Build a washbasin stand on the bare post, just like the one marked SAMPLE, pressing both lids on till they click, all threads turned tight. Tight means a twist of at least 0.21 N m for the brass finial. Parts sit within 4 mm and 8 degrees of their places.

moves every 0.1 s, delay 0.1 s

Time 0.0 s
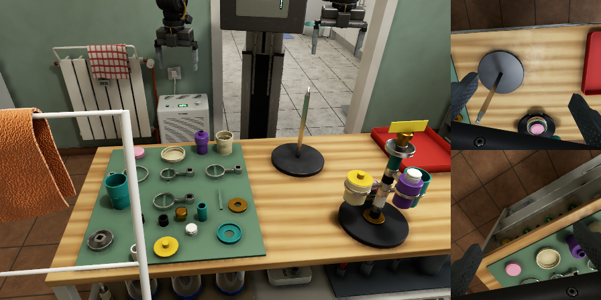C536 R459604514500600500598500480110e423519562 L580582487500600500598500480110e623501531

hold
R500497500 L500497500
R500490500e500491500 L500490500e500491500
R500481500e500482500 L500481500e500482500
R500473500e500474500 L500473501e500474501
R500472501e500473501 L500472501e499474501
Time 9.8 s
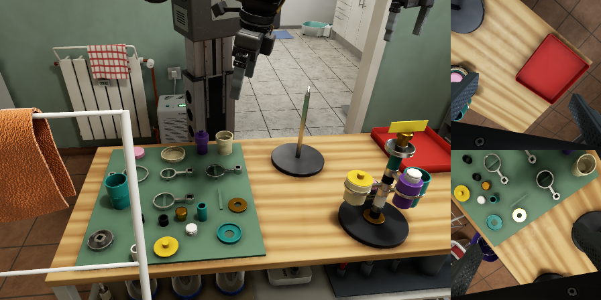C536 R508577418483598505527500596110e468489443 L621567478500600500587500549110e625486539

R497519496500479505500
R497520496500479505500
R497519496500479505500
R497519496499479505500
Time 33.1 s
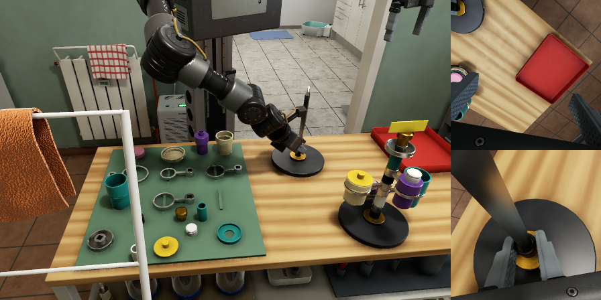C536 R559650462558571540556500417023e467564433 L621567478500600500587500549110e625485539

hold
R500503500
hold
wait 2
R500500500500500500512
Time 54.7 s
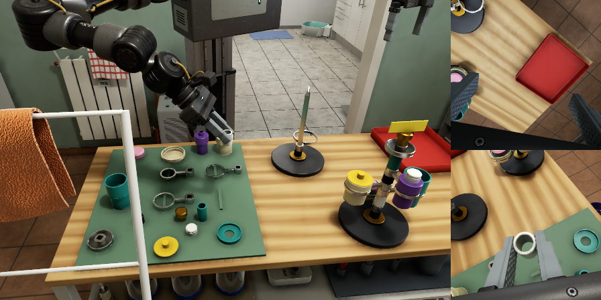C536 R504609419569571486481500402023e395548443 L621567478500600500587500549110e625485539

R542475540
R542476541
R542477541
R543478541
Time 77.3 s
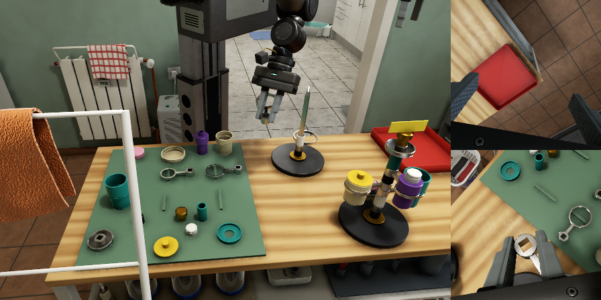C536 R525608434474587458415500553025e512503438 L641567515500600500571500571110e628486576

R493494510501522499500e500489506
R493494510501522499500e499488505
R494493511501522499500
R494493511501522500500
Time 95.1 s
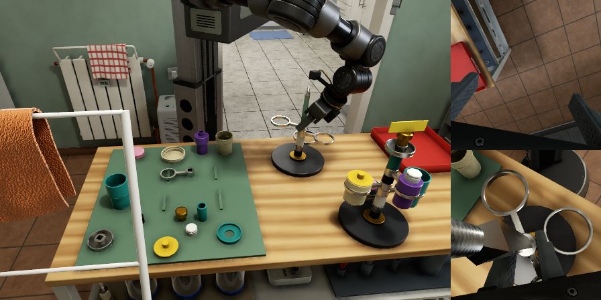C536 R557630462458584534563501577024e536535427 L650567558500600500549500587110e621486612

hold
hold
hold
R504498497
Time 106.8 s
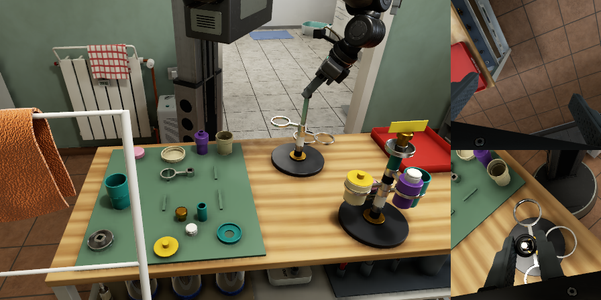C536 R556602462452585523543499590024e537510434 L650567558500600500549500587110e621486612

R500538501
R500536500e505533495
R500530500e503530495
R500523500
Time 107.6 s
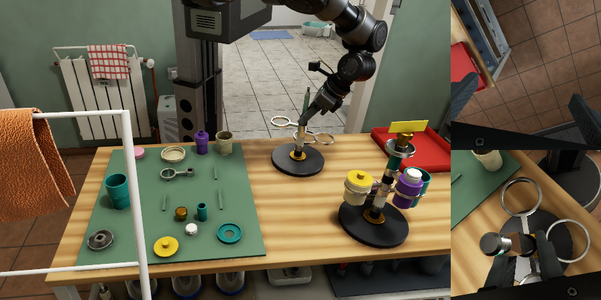C536 R556624462452585524544500590024e541527433 L650567558500600500549500587110e621486612

hold
R500501500500500500512
hold
hold
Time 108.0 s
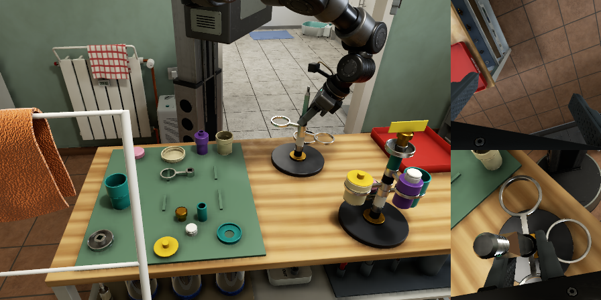C536 R556625462452585523543500590026e542527433 L650567558500600500549500587110e621486612

hold
R501499499
R509496496
R518493492
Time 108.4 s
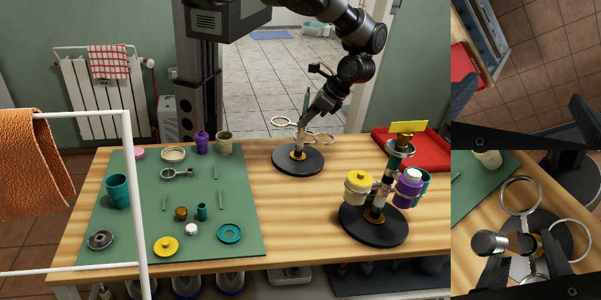C536 R557625462452585523543500590036e542527433 L650567558500600500549500587110e621486612

R525491489
R525490487500499500500
R517490483500498500500
R506491478500497500500
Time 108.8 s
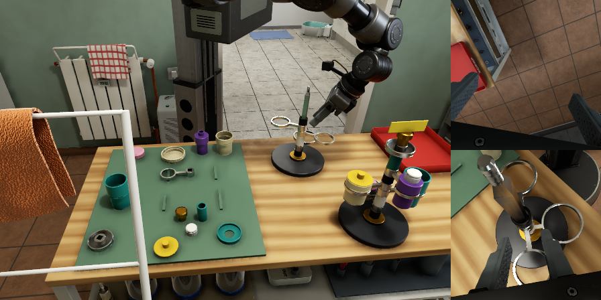C536 R566622457452585523543500590036e546526438 L650567558500600500549500587110e621486612

R489496474500496500500
R475501472500495500500e485492486
R460507471500494500500
R451510472500492500511
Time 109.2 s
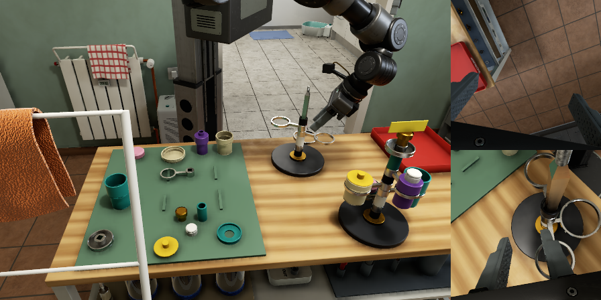C536 R562620449451585521539499592036e545523437 L650567558500600500549500587110e621486612

R445513477500492500500
R442514480499492500500e460507469
R441516485500492500500e458510470
R440517488500492500500
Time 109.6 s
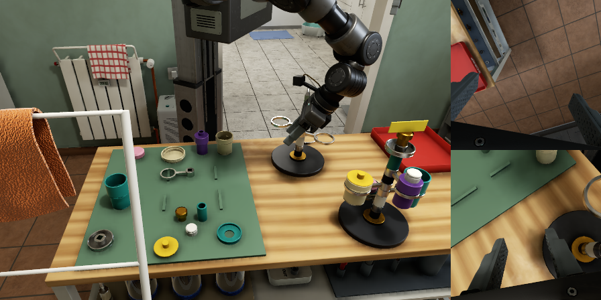C536 R543625440449585516529500596047e532523426 L650567558500600500549500587110e621486612

R440517491500492500500
R440517494500492500500e457514478
R440517497500491500500e456519480
R440518499500492500500e459517484
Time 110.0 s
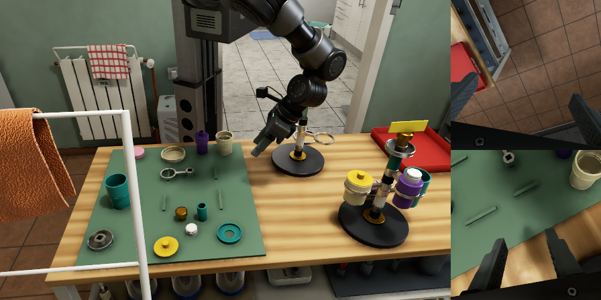C536 R517632436448585510518499598047e516528417 L650567558500600500549500587110e621486612

R441519502500492500500e461516486
R441519504500492500500e459522488 Le500500499
R441519507500492500500e459525489
R442520508500492500500e461523493
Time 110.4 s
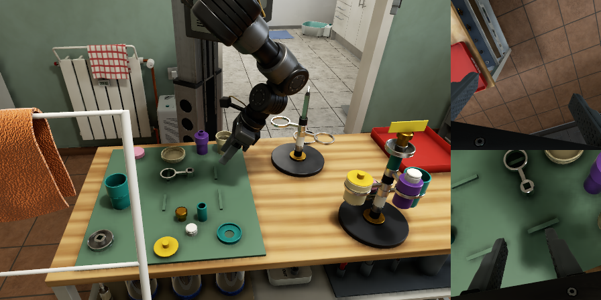C536 R494640436447585504507499600047e500535411 L650567558500600500549500587110e621486612

R449519509500493500500e465524496
R457517510500494500500e470523498
R467515509500495500500e480519500
R477513507499496500500e490513500
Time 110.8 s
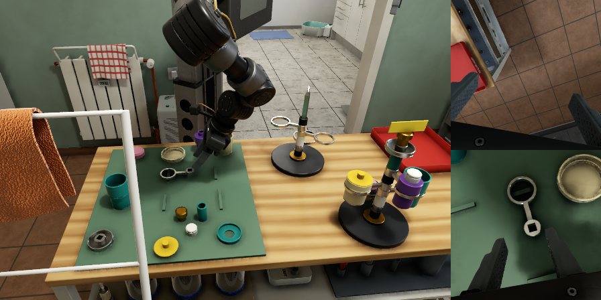C536 R477646439447585500498499600047e486544409 L650567558500600500549500587110e621486612

R488508504e496507500
Re497504500
hold
hold
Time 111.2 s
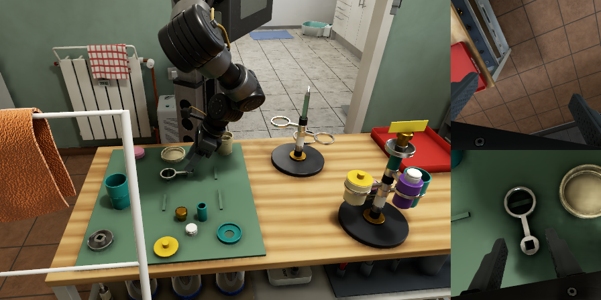C536 R471650441447585497495500600047e483548409 L650567558500600500549500587110e621486612

hold
R500507501500498500500
R500515501501497501500e503516502
R500520501501497501500
R500519500500498500500
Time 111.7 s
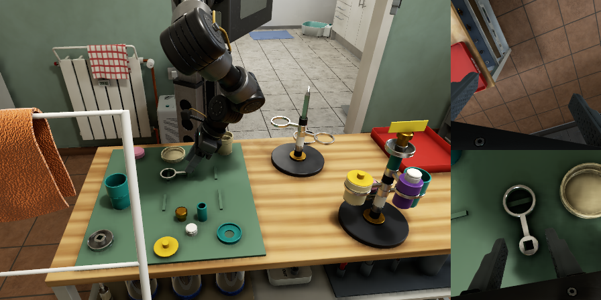C536 R471652442447585497493500600047e484551409 L650567558500600500549500587110e621486612

R501515500
R500510501
hold
hold
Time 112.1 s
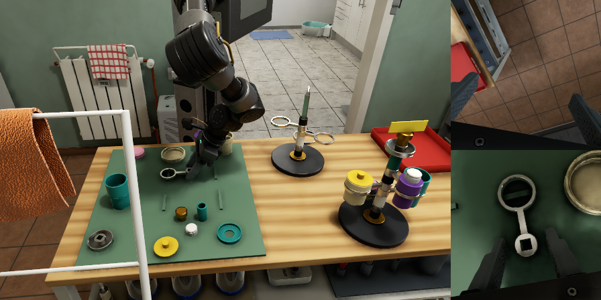C536 R471658442447585496491499600047e486556410 L650567558500600500549500587110e621486612

hold
R500500500500500500460
R500500500500500500460
R500500500500500500460
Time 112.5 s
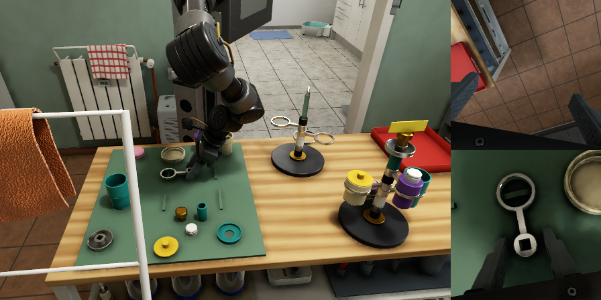C536 R471659442447585496491499600042e486556410 L650567558500600500549500587110e621486612

R500500500500500500472
hold
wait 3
R501489500
R503479501
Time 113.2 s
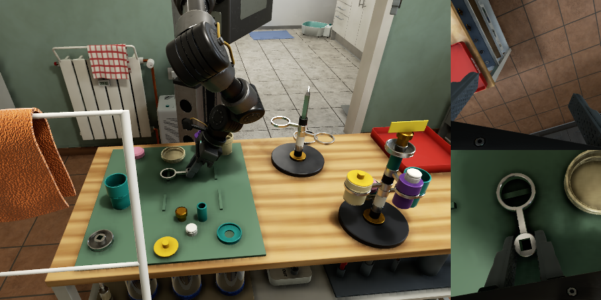C536 R471659442447585496491499600023e486556410 L650567558500600500549500587110e621486612

R512469502
R521466505
R533462506500496501500
R540460507500492501500e547471504
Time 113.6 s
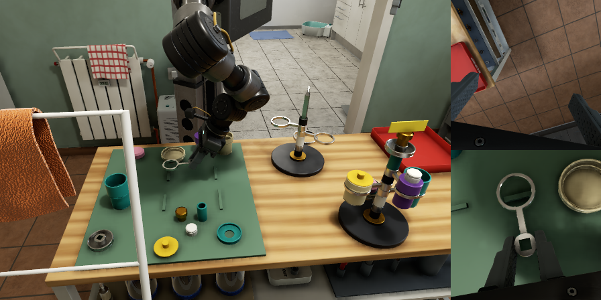C536 R475649442448585496491499600023e486550409 L650567558500600500549500587110e621486612

R546459507500486501500e561464509
R547459507500483501500e569457517
R547460507500481501500e567456524
R548460507500480500500e562450529
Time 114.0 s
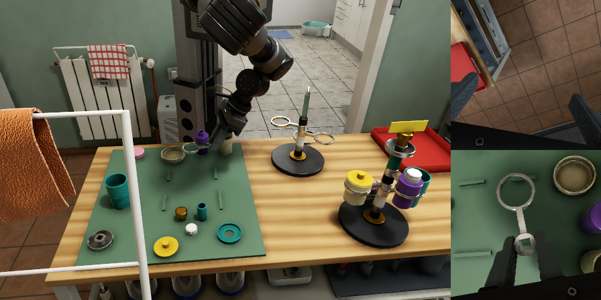C536 R489636445448585489479499598023e506537412 L650567558500600500549500587110e621486612

R549462508500480500500e555454533
R549462508500481500500e545455534
R550463508500481501500e541452539
R550463507500480500500e533451540
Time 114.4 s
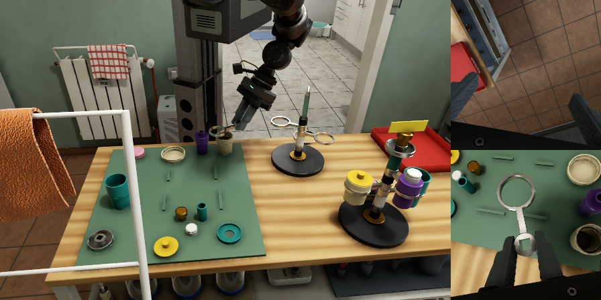C536 R510619448453585474452500587023e527519424 L650567558500600500549500587110e621486612

R550464507500480500500e526457539
R551464508500481500500e520457539
R552466509500481500500e518457543
R551468508500481500500e513461540
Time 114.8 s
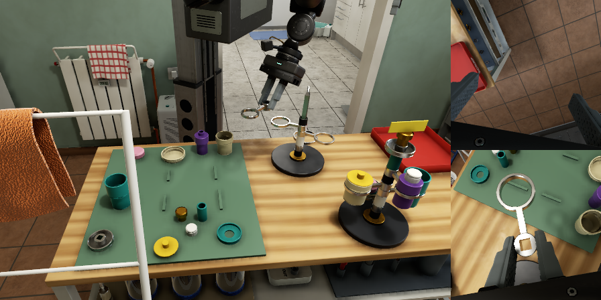C536 R529605450461585463430499572023e538502439 L650567558500600500549500587110e621486612

R548471508500482500500
R542476507500485500500
R532485505500488500500
R524492503500492499500
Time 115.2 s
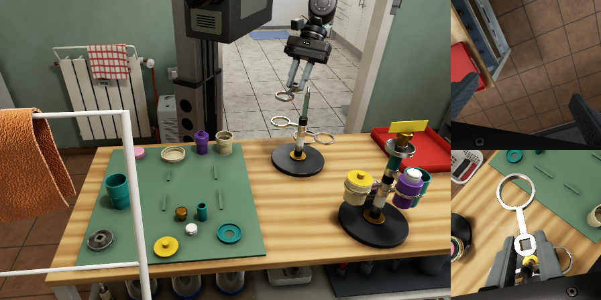C536 R548593454470584455416499554023e543490452 L650567558500600500549500587110e621486612

R513497501500495499500
R505499500
hold
hold
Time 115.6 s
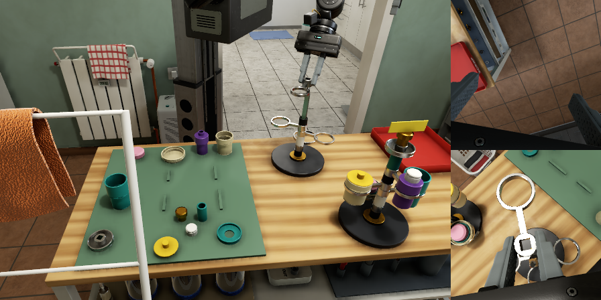C536 R554591454475585453412500547023e544488455 L650567558500600500549500587110e621486612

hold
hold
hold
R499501500
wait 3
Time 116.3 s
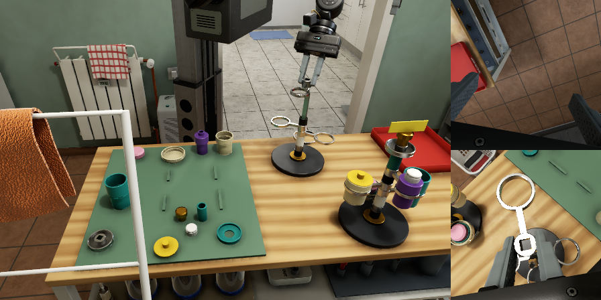C536 R554591454475585453412500547023e544489455 L650567558500600500549500587110e621486612

R503500504
R505500509
R507500512
R506501513
R506503511500501500500
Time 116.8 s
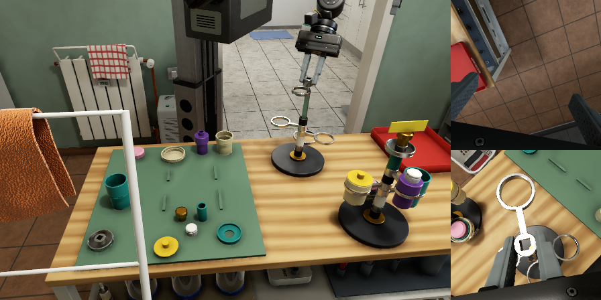C536 R555592456475585453412500547023e546489457 L650567558500600500549500587110e621486612

R504505508
R503509504
R501513501
R500517500
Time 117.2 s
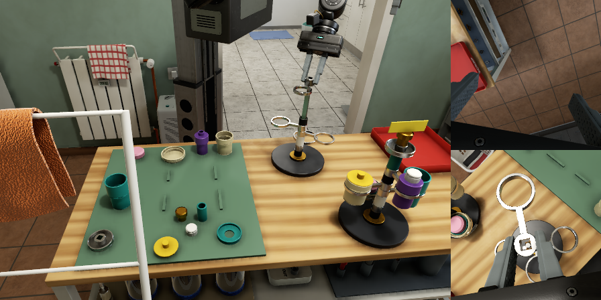C536 R557593460474585453412500548023e549491460 L650567558500600500549500587110e621486612

R500519500
R500519500
R500520500e509515501
R499524500e511518503
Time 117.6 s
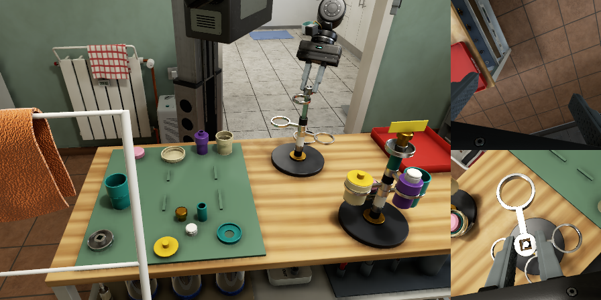C536 R557600460474585453412500548023e552497459 L650567558500600500549500587110e621486612

R500528500
R500530500
R500528500
R500523500
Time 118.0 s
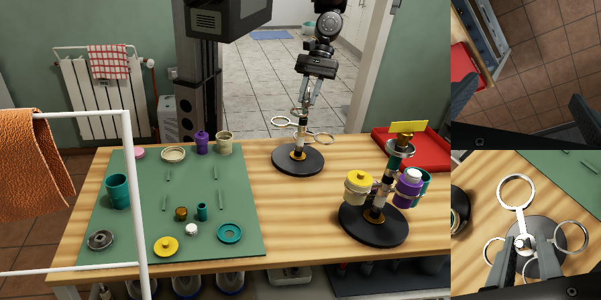C536 R557611460474585453412499548023e556505460 L650567558500600500549500587110e621486612

R500518500
R500513500
R500510500
R500506500
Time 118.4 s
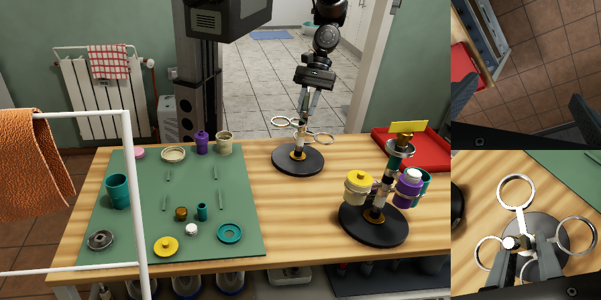C536 R557618460474585453412500548023e559512459 L650567558500600500549500587110e621486612

hold
hold
R500501500500500500513
hold
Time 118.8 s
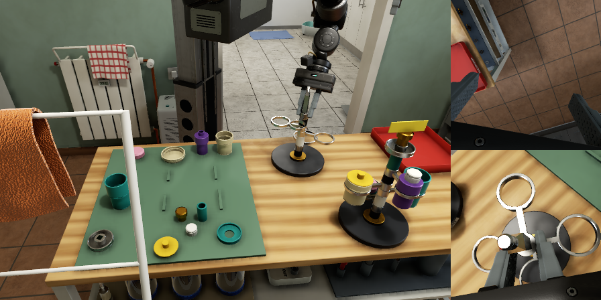C536 R557620460474585453412500548023e559513460 L650567558500600500549500587110e621486612

hold
hold
hold
hold
R500494500
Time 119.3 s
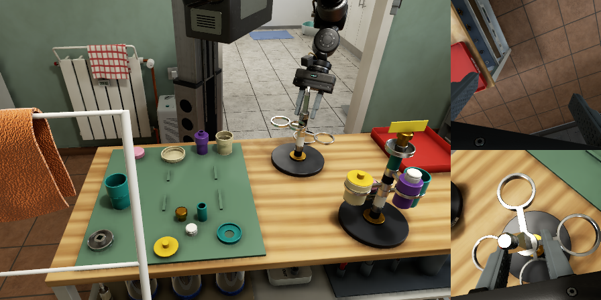C536 R557620460474585453412500548036e559513460 L650567558500600500549500587110e621486612

R500484500
R499472499501502499500
R497464498502505498500
R492461492504508498500e472462482
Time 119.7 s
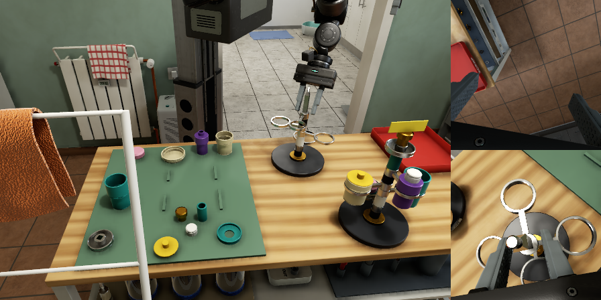C536 R557615460474585454412500548036e557509459 L650567558500600500549500587110e621486612

R487462484505510497500
R479469473506512497500
R471481465506513496500
R465494459506514496500
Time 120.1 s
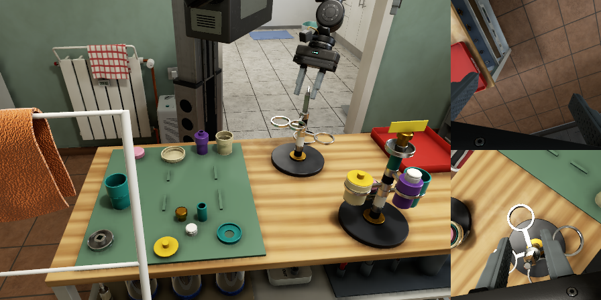C536 R553600455473588462419500558036e544495449 L650567558500600500549500587110e621486612

R462504457506514495500e442503452
R461512457505515495511
R460517460505514494500
R460521462505514494500e432530455
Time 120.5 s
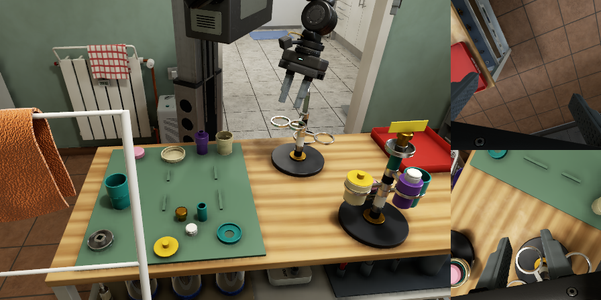C536 R539601439473593475431500573036e522495430 L650567558500600500549500587110e621486612

R459524463505514494500e429535460
R459527464504514494500e430537468
R459528465503514493500e428540476
R460529467503514493500e426543482
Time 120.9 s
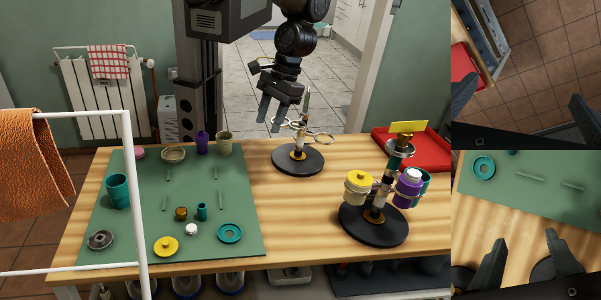C536 R524610424477596486446499584047e495507415 L650567558500600500549500587110e621486612

R460530469503515493500e425547489
R459532470503515493500e429548497
R460533471502514492500e432547504
R460534471502514492500e437542509
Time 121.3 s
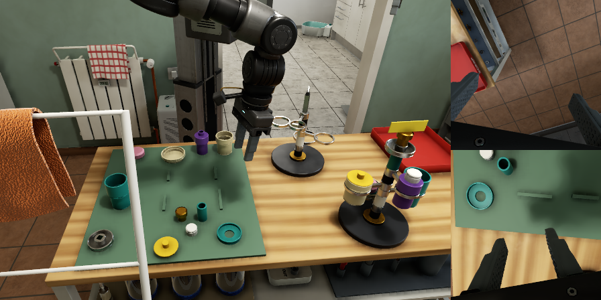C536 R510620414483598494461499592047e467525410 L650567558500600500549500587110e621486612

R460534473501514492500e444535514
R461533476501514493500
R467530480500512493500
R474526484500510494500
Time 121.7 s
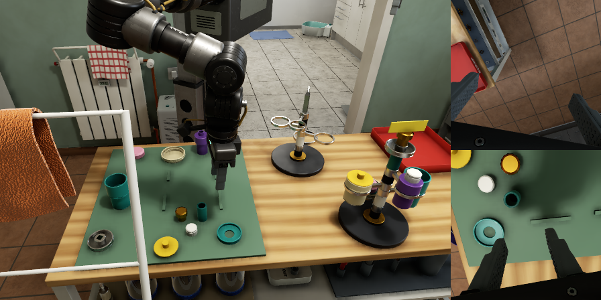C536 R494633403492600499479499598047e445539415 L650567558500600500549500587110e621486612

R481522489500507496500
R489515494500504497500
hold
hold
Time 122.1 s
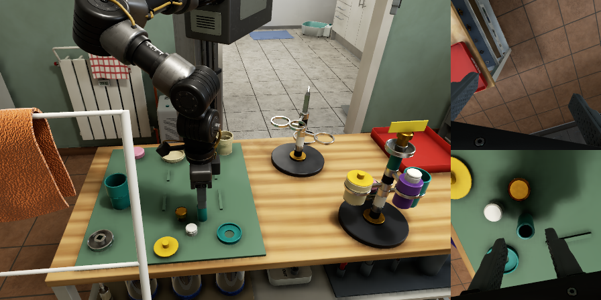C536 R484644397499600501492499600047e438542418 L650567558500600500549500587110e621486612

R500499500
R500500500
R500501500
R501509501
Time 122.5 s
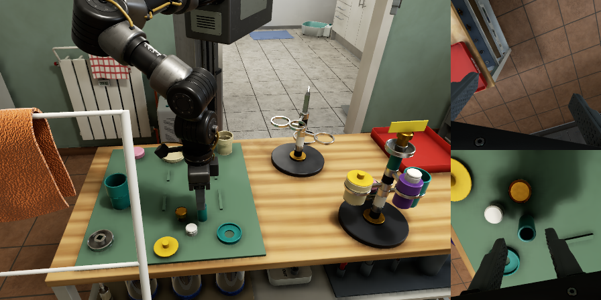C536 R484644397500600500492500600047e437543418 L650567558500600500549500587110e621486612

R501517501
R500523501
R500522500
R500517500
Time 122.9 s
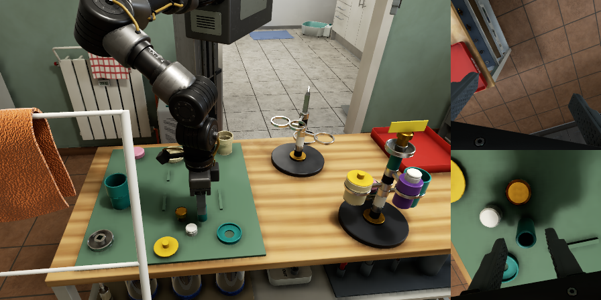C536 R484649397500600500492500600047e440542417 L650567558500600500549500587110e621486612

R500511500e506503498
R500506501e502503500
R500502501e500502500
Re500500500
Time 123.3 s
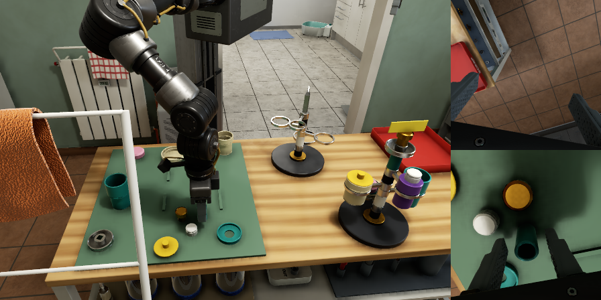C536 R484655397500600500492500600047e443543415 L650567558500600500549500587110e621486612

R500499500500501500460
R500500500500501500460
R500500500500500500460
R500500500500500500460
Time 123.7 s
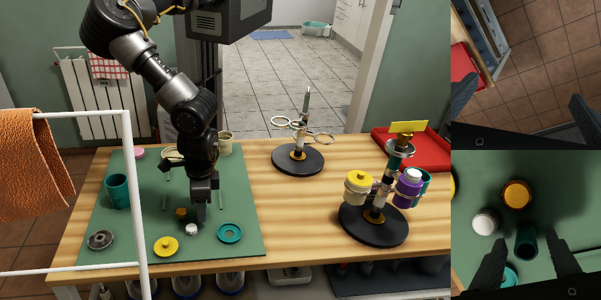C536 R484655397500600500493500600042e443543415 L650567558500600500549500587110e621486612

R500500500500500500472
hold
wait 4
R501490501
R503479503
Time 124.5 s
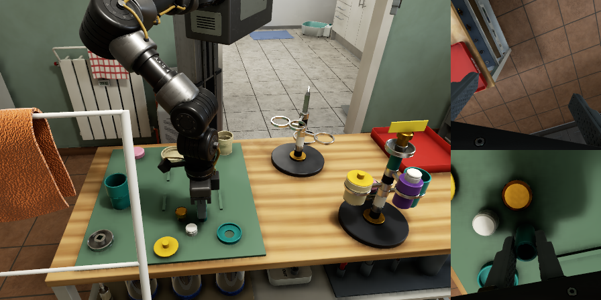C536 R484655397500600500493500600023e443543415 L650567558500600500549500587110e621486612

R510469508
R517465515
R526462522
R532460526
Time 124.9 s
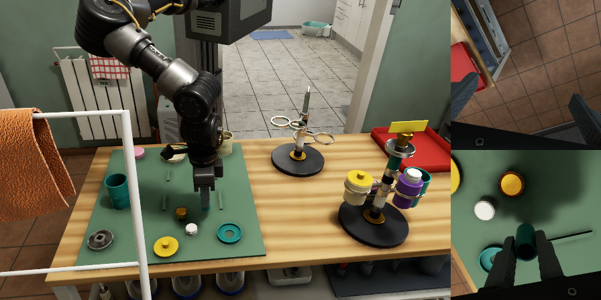C536 R487647399500600500493500600023e439542417 L650567558500600500549500587110e621486612

R536460528
R537461530
R538462531
R539462532
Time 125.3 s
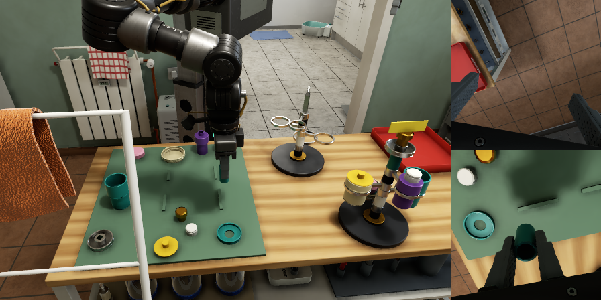C536 R500630410500600500493500600023e444539415 L650567558500600500549500587110e621486612

R540463532
R540464533e545474491
R540465533e548465494
R540465533e550459498
